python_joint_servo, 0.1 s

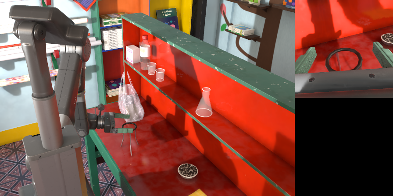R joints 39 56 123 -112 79 0, 280 -406 162, -28 -94 -19, -96 29 -1, 110. Torso joints 461. Camera -810 64 969, 77 -40 -49, -47 -88 0
arm.servo_j([0.674, 0.972, 2.155, -1.949, 1.376, -0.002])
arm.gripper.move(0.110)
torso.move(0.461)

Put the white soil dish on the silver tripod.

arm.servo_j([0.726, 0.836, 2.162, -1.861, 1.227, -0.108])
